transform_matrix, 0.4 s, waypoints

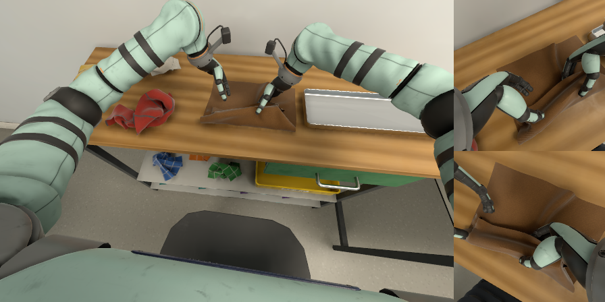R 493 -24 885, -73 49 -48, 55 1 -84, 22, tips 9 24 104, 19 60 106, 3 56 105. L 516 74 916, -53 -42 -74, -81 -1 59, 45, tips 12 -11 105, 18 -68 105, 3 -68 105. Base. Head 8 55. Camera 147 10 1313, 43 8 -90, 14 -99 -2
right matrix: 0.405 0.550 -0.731 0.493 0.872 0.009 0.490 -0.024 0.276 -0.835 -0.476 0.885; gripper: 0.022; thumb: 0.009 0.024 0.104; index: 0.019 0.060 0.106; middle: 0.003 0.056 0.105
left matrix: 0.260 -0.808 -0.529 0.516 -0.906 -0.014 -0.424 0.074 0.335 0.589 -0.735 0.916; gripper: 0.045; thumb: 0.012 -0.011 0.105; index: 0.018 -0.068 0.105; middle: 0.003 -0.068 0.105
base: 0.000 0.000 0.000
head: 0.138 0.960

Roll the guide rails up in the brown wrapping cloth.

right matrix: 0.404 0.549 -0.731 0.493 0.872 0.009 0.489 -0.024 0.275 -0.836 -0.476 0.886; gripper: 0.007; thumb: 0.014 0.046 0.096; index: 0.017 0.040 0.100; middle: 0.004 0.050 0.103
left matrix: 0.151 -0.944 -0.292 0.510 -0.906 -0.014 -0.423 0.074 0.396 0.329 -0.858 0.924
head: 0.141 0.960
